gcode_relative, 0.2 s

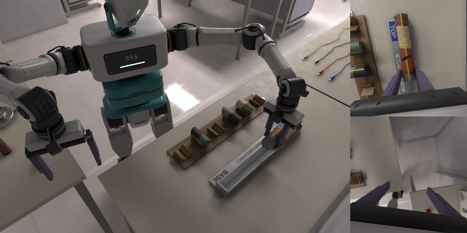R 513 -270 259, 0 0 -100, 0 -100 0, 128. L 535 453 102, 0 1 -100, 94 33 1, 47. Base. Camera 985 -110 874, -66 22 -72, 34 94 -3

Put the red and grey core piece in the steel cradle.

T2 G91 G1 X-0.1 Y-0.3 Z-6.7 A0.0 B0.0 C0.0 S37.0
